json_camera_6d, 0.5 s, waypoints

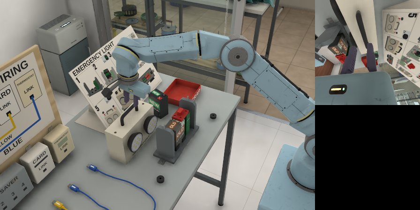R -102 -19 1146, -6 73 68, -86 -39 34, 26. Camera 928, -4 -77 -64
{"arm": {"position": [-0.102, -0.019, 1.146], "rotation": [-0.513, 0.560, -0.651, -0.856, -0.386, 0.343], "gripper": 0.026}}

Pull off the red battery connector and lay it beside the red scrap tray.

{"arm": {"position": [0.074, -0.014, 1.188], "rotation": [-0.510, 0.559, -0.654, -0.859, -0.296, 0.417], "gripper": 0.026}}
